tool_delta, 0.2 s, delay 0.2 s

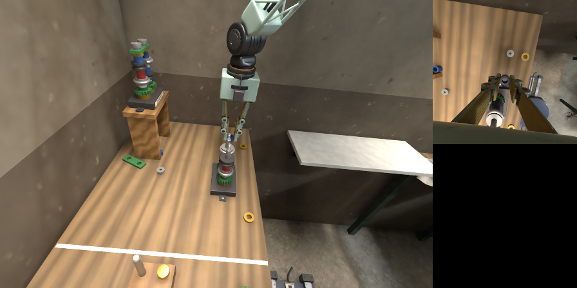R 93 442 628, 0 100 1, 100 0 -5, 26. Base. Camera 566, 5 62 78, 100 -8 0

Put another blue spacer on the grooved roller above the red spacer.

R457496408500499500488 B500500500
